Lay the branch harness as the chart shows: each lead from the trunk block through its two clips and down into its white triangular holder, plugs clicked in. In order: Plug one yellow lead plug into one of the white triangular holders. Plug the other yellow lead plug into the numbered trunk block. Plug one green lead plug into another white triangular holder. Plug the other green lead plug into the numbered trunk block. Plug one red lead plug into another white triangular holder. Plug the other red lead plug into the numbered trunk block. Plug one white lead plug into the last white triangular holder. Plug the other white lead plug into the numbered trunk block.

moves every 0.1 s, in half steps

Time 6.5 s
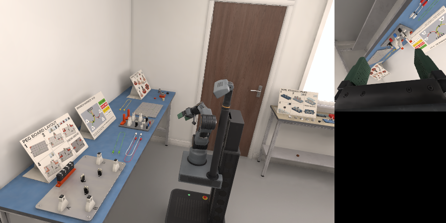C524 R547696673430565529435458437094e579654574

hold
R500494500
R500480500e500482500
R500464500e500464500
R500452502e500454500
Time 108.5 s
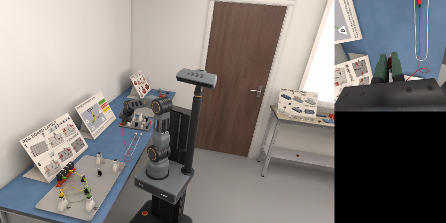C524 R433692623471591530593534487010e503621550

R433512387453494501500
R443526386442494498500
R453536384433492494500
R460542388426490491500
R466546395421490490500
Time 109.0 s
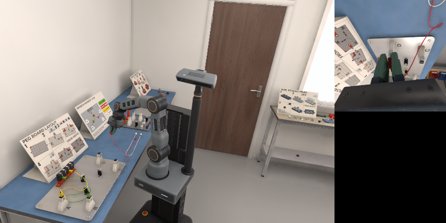C524 R418698593473594478595522478010e495621557

R463550416421492490500
R459556444425492490500
R460552473440492490500
R469544491455494493500
R484526500474496496500
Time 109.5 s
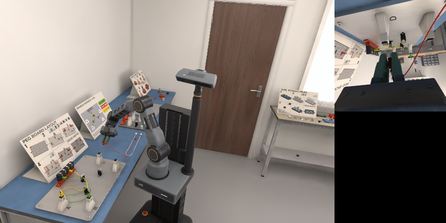C524 R409710580482569430598503478010e473631573

R494512501
hold
hold
hold
hold
hold
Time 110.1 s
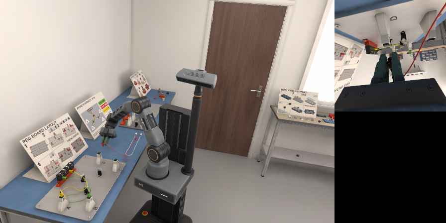C524 R407713580484564425598500479010e471632575

R489504480
R480510462
R477514458
R482516467498500499500
R489520480
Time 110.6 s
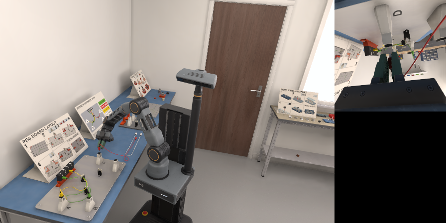C524 R403716572484564424598500479010e468633573

R496522493
R500520498
R500518500
R500520498
R500522498
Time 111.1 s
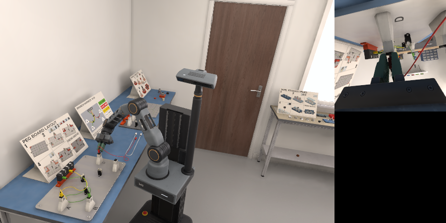C524 R403720572484563424598500480010e465635574

R500520498
hold
hold
R500512498
R500514498
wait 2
R500506500
R500500500
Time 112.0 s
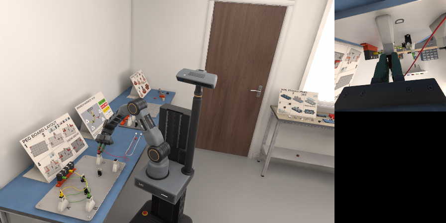C524 R403721572484562424598500479010e465635575

R500498502
hold
hold
R500498502500500500514
hold
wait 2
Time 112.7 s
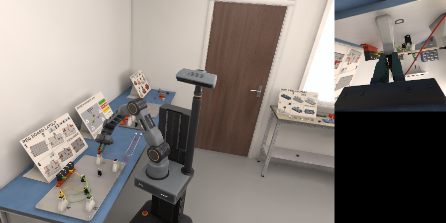C524 R403721572484564424598500479016e465635574

hold
hold
hold
hold
R503474512
R506446523502500501500
